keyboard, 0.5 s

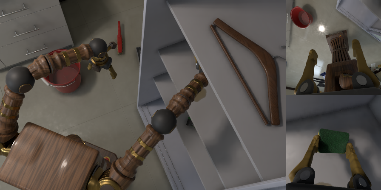R 349 1320 669, 18 71 69, 98 -3 -22, 74. L -128 1264 571, 0 100 0, 93 0 -37, 100. Camera 2291, 4 94 34, 100 -4 0

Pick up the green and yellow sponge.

R> a20 f15 s66 q16 x1
